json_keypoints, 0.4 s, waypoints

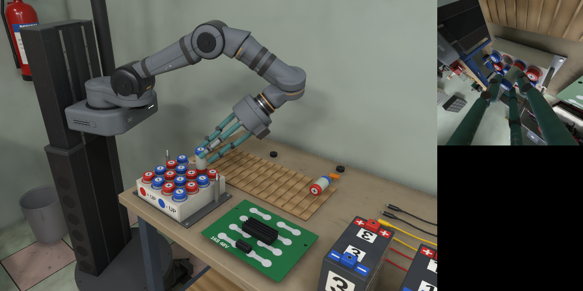R 481 -125 114, -67 -36 -65, 57 31 -76, 38. Base. Camera 816 -867 563, -33 82 -46, 93 37 0
{"arm": {"points": [561.0, -81.7, 192.3, 464.6, -133.9, 135.7, 497.6, -116.0, 92.1]}, "base": [0.0, 0.0, 0.000]}

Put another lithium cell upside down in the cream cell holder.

{"arm": {"points": [561.9, -81.2, 189.5, 468.4, -131.9, 129.1, 495.7, -117.0, 93.1]}, "base": [0.0, 0.1, 0.000]}
